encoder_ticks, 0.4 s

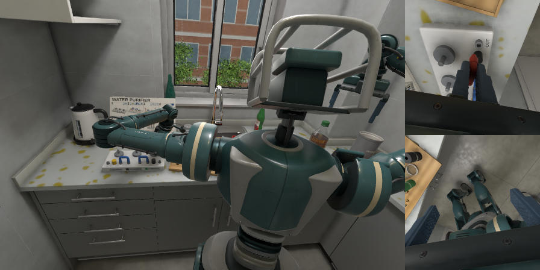R joints 161 53 -112 107 -39 113 -95, 281 -249 460, 0 0 -100, -48 -88 0, 110. L joints 93 94 -96 118 76 -95 -56, 323 484 127, -4 25 -97, -99 -16 0, 11. Torso joints 392. Base. Camera -428 116 686, 85 17 -50, 24 -97 7
3884,2655,777,3266,1603,3335,967,110,3104,3112,951,3395,2910,967,1411,11,392,0,0,2048

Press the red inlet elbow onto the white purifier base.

3884,2655,777,3265,1602,3336,967,110,3159,3224,944,3296,2894,956,1236,0,392,0,0,2048
